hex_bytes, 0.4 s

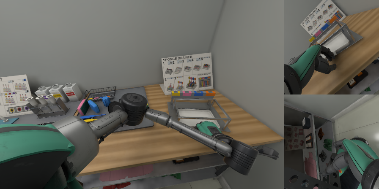R 191 701 -205, -42 9 90, 68 69 25, 96, tips 15 -12 123, 21 106 124, 4 106 125, -13 107 122, -28 104 102. L 268 457 263, 3 96 29, -11 29 -95, 16, tips 15 -31 124, 24 -63 125, 6 -62 125, -10 -41 66, -22 -39 60. Base. Head 32 28. Camera 1284, -5 58 81, 100 8 0

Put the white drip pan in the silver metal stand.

80080080080080080000080080080080080080080080080080080080080080080080A795827800800800D38800800800800800800800800800800800800800800800800800800800800
